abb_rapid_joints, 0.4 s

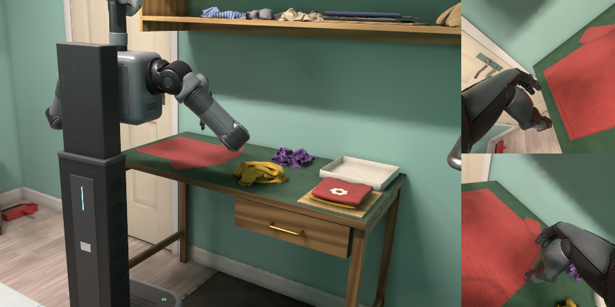R joints 13 47 -37 142 14 -95 60, 456 -155 170, 1 0 -100, 100 -4 1, 67, tips 17 5 124, 27 87 125, 6 89 125, -16 88 121. L joints 6 39 -20 136 19 -90 39, 488 199 168, 0 1 -100, -100 4 0, 67, tips 17 -4 124, 27 -87 125, 6 -88 125, -16 -88 121. Torso joints 681. Base. Camera -1280 -1093 637, 86 41 -29, 44 -90 3
T_ROB_R: MoveAbsJ [13.0,46.6,-36.7,141.6,13.8,-94.7,60.2], vmax, fine, tool0;
T_ROB_R: g_MoveTo 66.6;
T_ROB_R: Set_thumb [17.1,4.7,123.5];
T_ROB_R: Set_index [27.2,87.1,124.8];
T_ROB_R: Set_middle [5.6,88.5,124.6];
T_ROB_R: Set_ring [-16.3,88.2,121.1];
T_ROB_L: MoveAbsJ [5.7,38.9,-20.2,135.9,19.0,-90.1,39.1], vmax, fine, tool0;
T_ROB_L: g_MoveTo 67.0;
T_ROB_L: Set_thumb [17.1,-4.2,123.5];
T_ROB_L: Set_index [27.2,-87.1,124.8];
T_ROB_L: Set_middle [5.6,-88.5,124.6];
T_ROB_L: Set_ring [-16.3,-88.0,121.1];
Set_torso [680.7];
Set_base [0.0,0.0,0.0];

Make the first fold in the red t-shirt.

T_ROB_R: MoveAbsJ [7.4,46.0,-44.8,143.6,2.6,-93.9,65.5], vmax, fine, tool0;
T_ROB_R: g_MoveTo 47.4;
T_ROB_R: Set_thumb [17.1,16.7,123.1];
T_ROB_R: Set_index [26.4,76.7,124.9];
T_ROB_R: Set_middle [5.6,78.4,124.2];
T_ROB_R: Set_ring [-14.9,75.3,121.1];
T_ROB_L: MoveAbsJ [0.5,39.3,-21.9,135.2,16.2,-83.7,38.0], vmax, fine, tool0;
T_ROB_L: g_MoveTo 43.4;
T_ROB_L: Set_thumb [17.1,-18.4,123.1];
T_ROB_L: Set_index [26.4,-76.7,124.8];
T_ROB_L: Set_middle [5.6,-76.5,124.6];
T_ROB_L: Set_ring [-15.3,-76.1,121.1];
